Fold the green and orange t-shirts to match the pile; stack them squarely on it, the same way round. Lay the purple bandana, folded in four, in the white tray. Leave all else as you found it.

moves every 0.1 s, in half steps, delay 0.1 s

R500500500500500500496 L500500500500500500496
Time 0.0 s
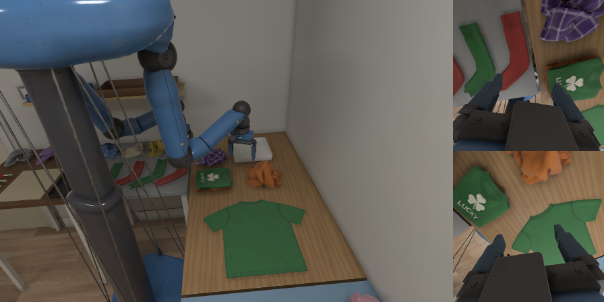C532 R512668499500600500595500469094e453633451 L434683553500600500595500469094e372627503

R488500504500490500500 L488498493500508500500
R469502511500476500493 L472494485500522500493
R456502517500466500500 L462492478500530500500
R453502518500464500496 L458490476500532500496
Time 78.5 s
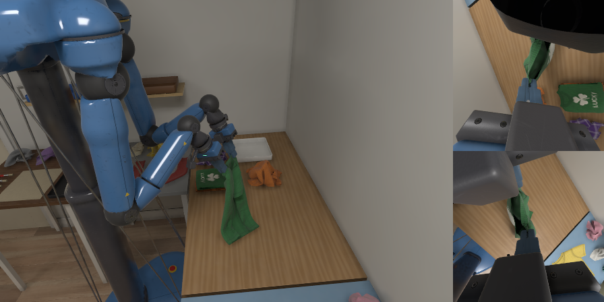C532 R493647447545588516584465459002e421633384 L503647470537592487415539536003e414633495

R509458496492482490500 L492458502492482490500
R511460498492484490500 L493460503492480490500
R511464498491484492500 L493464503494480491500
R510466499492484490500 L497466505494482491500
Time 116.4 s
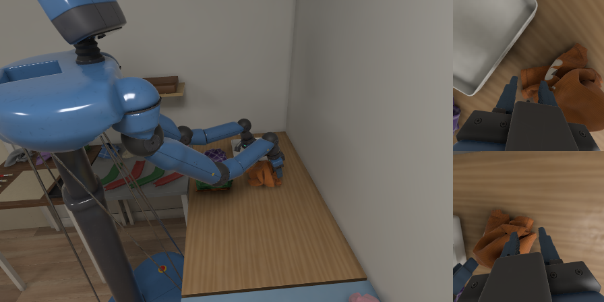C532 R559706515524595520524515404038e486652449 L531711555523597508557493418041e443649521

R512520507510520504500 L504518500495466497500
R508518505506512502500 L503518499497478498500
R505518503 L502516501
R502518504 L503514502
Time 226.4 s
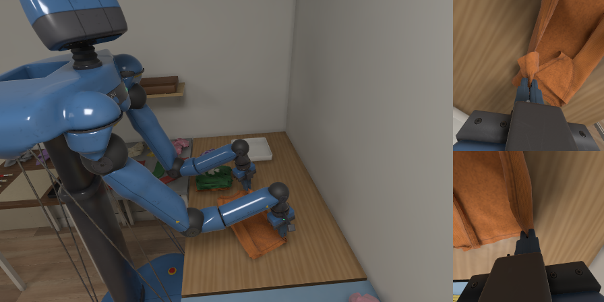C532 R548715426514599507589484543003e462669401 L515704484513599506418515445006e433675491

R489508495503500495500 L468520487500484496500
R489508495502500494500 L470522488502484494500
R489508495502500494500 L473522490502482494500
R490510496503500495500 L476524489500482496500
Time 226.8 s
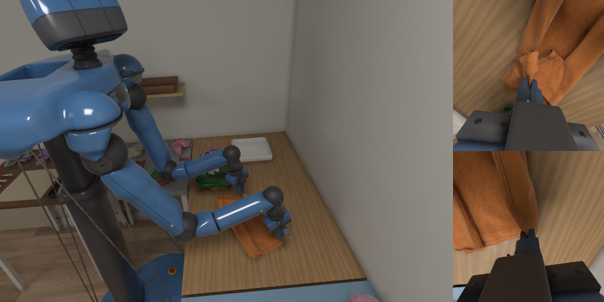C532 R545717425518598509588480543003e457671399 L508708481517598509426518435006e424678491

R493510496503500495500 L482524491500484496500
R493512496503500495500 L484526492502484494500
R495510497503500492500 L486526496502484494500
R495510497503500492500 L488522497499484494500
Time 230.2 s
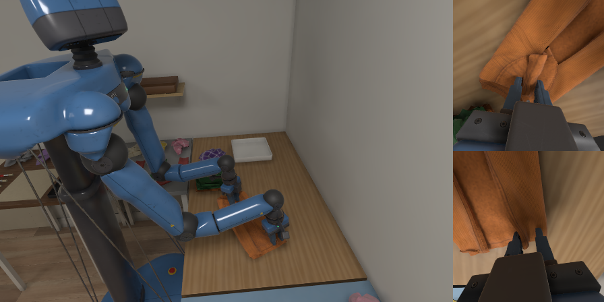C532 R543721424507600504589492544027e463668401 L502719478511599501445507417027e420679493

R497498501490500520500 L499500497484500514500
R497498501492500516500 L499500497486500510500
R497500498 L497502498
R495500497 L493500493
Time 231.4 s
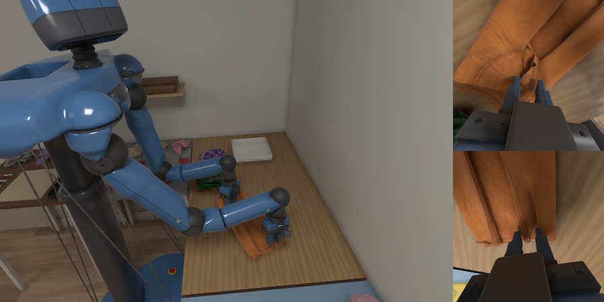C532 R538721421494600497589507544027e464668401 L497719470503600491444494417030e419679492

R485500493 L486502481
R489496495501500498503 L488498485503500499503
R490488496503500495500 L491490487506500494500
R488478497504500490506 L493482489508500491504
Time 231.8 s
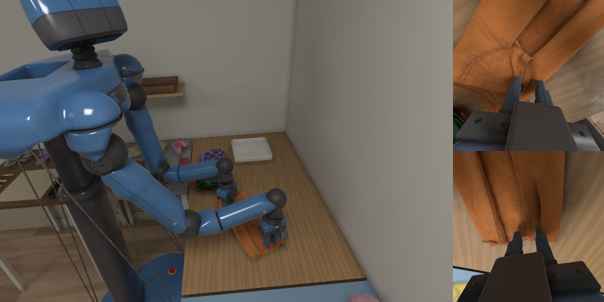C532 R535721420495600498590505544027e460670400 L494719466504600492444496417030e417679492

R488466497504500490500 L493474489509500489500
R488458497505500492509 L492468490511500490506
R490454496505500492500 L494464491510498492500
R492464497504500493500 L495470492506498494500
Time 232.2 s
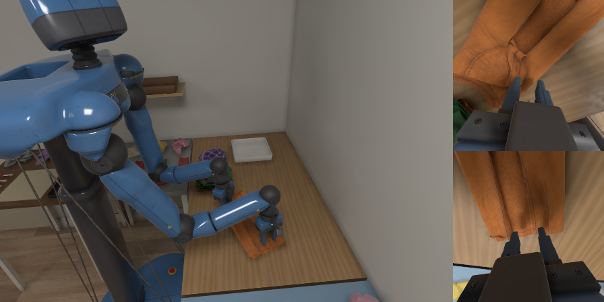C532 R532713419502600501590497544036e455672398 L492713464511599500444506417032e415679491

R497482498 L498486496504500498500
L500498500
L501500503500500500500
hold
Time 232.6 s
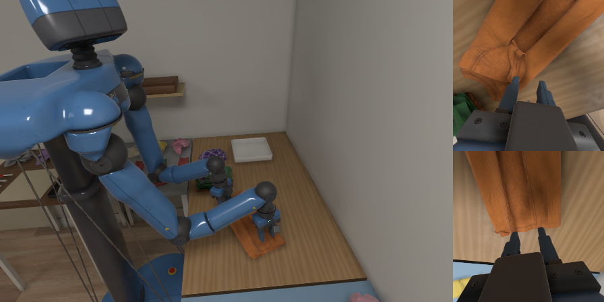C532 R532709419505600503590494544036e454673398 L492710463513599502445509417036e415679491

L500500500
hold
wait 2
R500494500 L500494500
R499484502e500484500 L500484500e500484500
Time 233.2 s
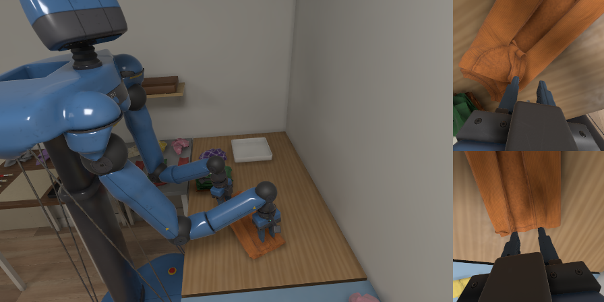C532 R532709419505600503590495544036e455673398 L492710463513599502445509417036e415679491

R499472502e499470502 L500472500e497470501
R500464500e500462500 L498464499e497462501
R498456499e500460500 L497456501e500460500
R500446500e502458501 L500446500e503458499
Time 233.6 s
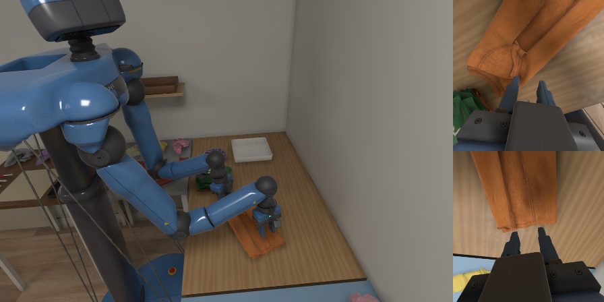C532 R532701419505600503590495544036e455665398 L492701463513599502445509417036e415672491

R500452500e502458501 L500452500e503458499
R500460500e500460500 L500460500e500460500
R500462500e500460500 L500460500e500460500
R500458500e500460500 L500458500e500460500
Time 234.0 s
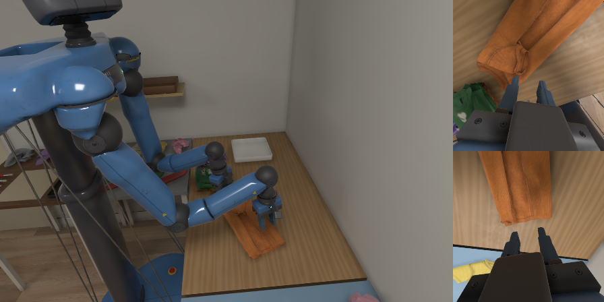C532 R532691419505600503590495544036e455656398 L492691463513599502445509417036e416663491

R500460500e500460500 L500462500e500460500
R500460500e500460500 L500462500e500460500
R498460499e500460500 L500458500e500460500
R500462500e497460501 L500460500e500460500
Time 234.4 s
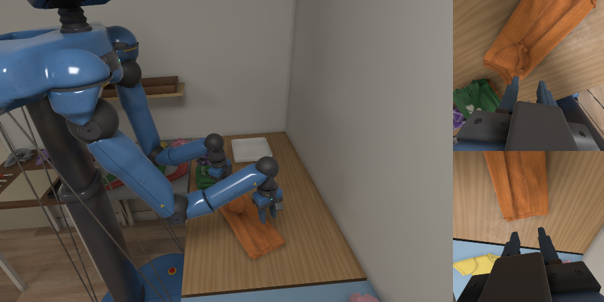C532 R532682419505600503590495544036e455647398 L492682463513599502445509417036e416654491

R500462500e500460500 L500462500e499460502
R500460500e500460500 L500460500e500460500
R500456500e500460500 L500458500e500460500
R500458500e500460500 L500460500e500460500
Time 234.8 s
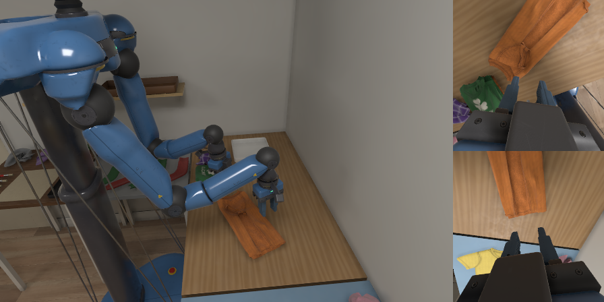C532 R532673419505600503590495544036e455638398 L492674463513599502445509417036e416645491

R500462500e497460501 L500462500e499460502
R498460499e497460501 L498458499e500460500
R498460499e497460501 L498458499e500460500
R500464500e497460501 L500464500e497460501
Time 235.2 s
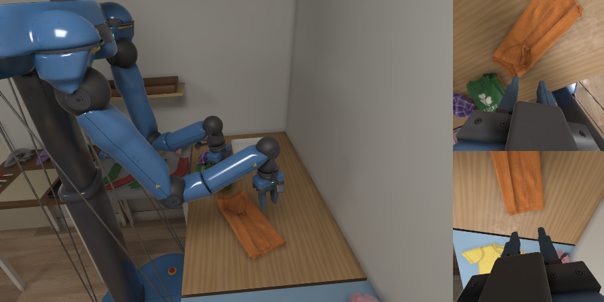C532 R532665419505600503590495544036e455631398 L492666463513599502445509417036e416638491

R500472500e497460501 L500474500e496460502
R499482502e497474501 L499482502e496474502
hold
hold
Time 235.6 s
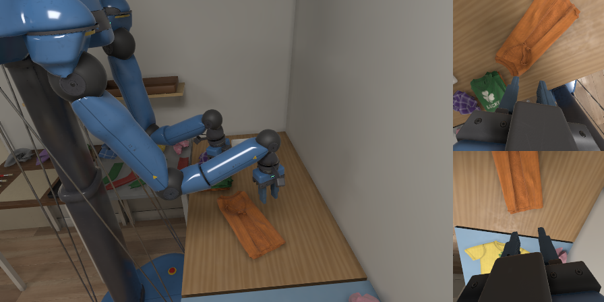C532 R532660419505600503590495544036e454623398 L492661463513599502445509417036e415630491

hold
hold
hold
R488506511501510498500 L509504515500516500500
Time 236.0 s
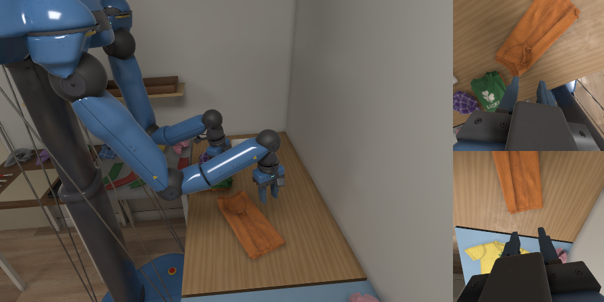C532 R532660419505600503590495544036e454623398 L492661463513599502445509417036e415630491

R478516524501520498503 L519508533502530501503
R474520531503522499500 L522510540503534502500
R474520531504522498500 L521510537502534501504
R474520531504522498500 L520512536502536501500
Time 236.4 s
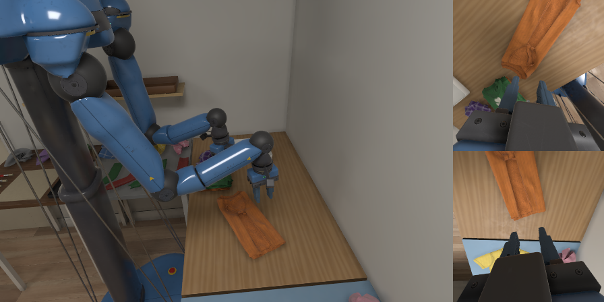C532 R526664425507600504595493529039e449625399 L497663471512599500426509433036e416630492

R474520531503522499500 L520512536503536502505
R474520531503522499500 L519512533503534502500
R474522531504522498500 L520514532502534501500
R475522532504522498503 L517516532502534501500
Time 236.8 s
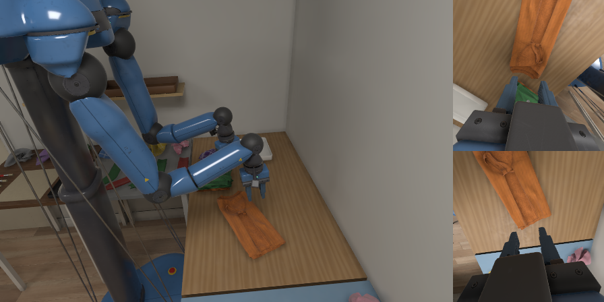C532 R521669431508600504599492514039e445627399 L501666478511599499412509453041e418630493

R475522532503522499500 L516516531502534501503
R474522533503522499500 L515518528503534502500
R474524533504522498504 L515518526503534502500
R474524533504522498500 L513518525502536501500
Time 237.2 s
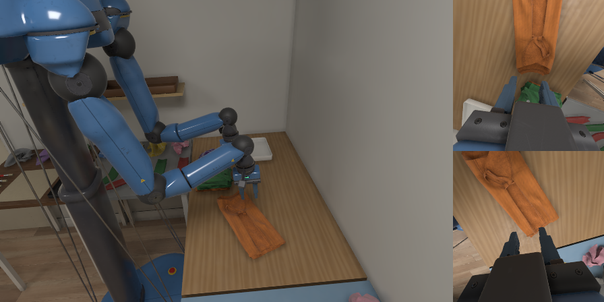C532 R515674438510599505599490497042e440628399 L504670485509600498403508478044e421629494

R474522533504522498500 L509520523503536499500
R474524533503522499500 L508520521503534499500
R474526533504522500500 L507520519502534501503
R475524536506524499500 L507522519502532501500
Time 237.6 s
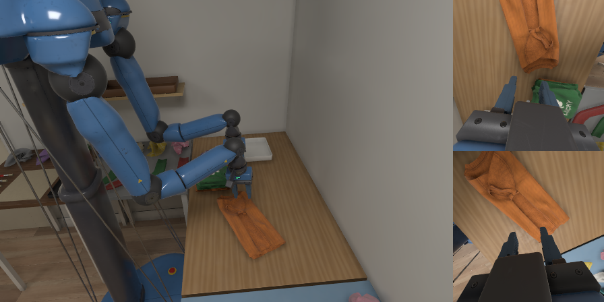C532 R509680446512599506597489477043e435629400 L506675490507600497401507508044e423629495

R475524536504524498500 L506522516500530500500
R475526536504524498500 L506524513500528500500
R475526536506524499500 L505526515500528500500
R476526537507524497500 L505528515501528498500
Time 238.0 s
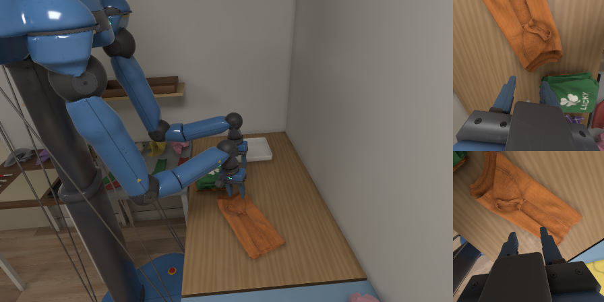C532 R503686455515599506590489459043e433629400 L508681494506600496405507530047e425628496

R475526539507524497500 L505528515501528498500
R474528538506524499500 L505528515500528500500
R475528539506524499503 L504530512498528499500
R475528539506524499500 L504532512498530499500
